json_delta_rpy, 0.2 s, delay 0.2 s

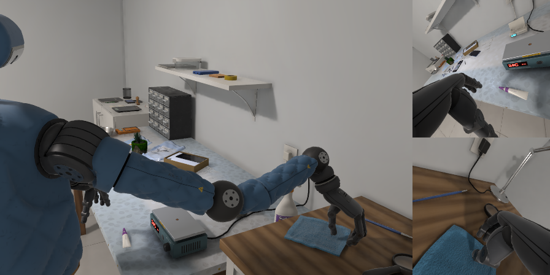R 386 -821 180, 1 4 -100, -28 -96 -4, 28, tips 17 24 123, 25 69 125, 6 69 124, -15 70 121. L 358 -58 125, 0 0 -100, -100 0 0, 96, tips 17 13 122, 29 -106 123, 6 -107 125, -18 -107 121. Camera -490 -667 692, 92 26 -30, 28 -96 3

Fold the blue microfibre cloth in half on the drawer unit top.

{"right": {"position": {"x": 0.0, "y": 0.4, "z": -2.4}}}
